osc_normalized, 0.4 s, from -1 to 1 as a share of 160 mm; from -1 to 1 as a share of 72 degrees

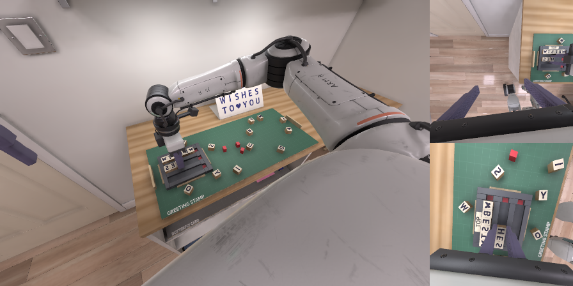R 466 -117 46, 0 0 -100, -99 15 0, 25. L 440 199 298, 0 0 -100, 0 -100 0, 128. Base. Camera 134 -46 492, 55 -39 -74, -58 -82 0

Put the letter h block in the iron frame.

[0.004, 0.013, -0.021, 0.000, 0.000, 0.000, 0.37, 0.000, 0.000, 0.000, 0.000, 0.000, 0.000, -1.00, 0.000, 0.000, 0.000]
